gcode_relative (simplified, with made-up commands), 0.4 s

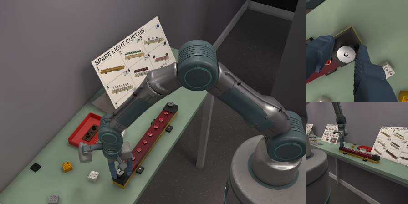R 546 208 66, 0 -1 -100, 78 62 0, 36. Base. Camera 75 899 1276, 30 -64 -71, -91 -42 0

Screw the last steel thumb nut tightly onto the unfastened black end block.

G91 G1 X-11.7 Y5.3 Z-0.1 A0.2 B0.0 C48.5 S35.8
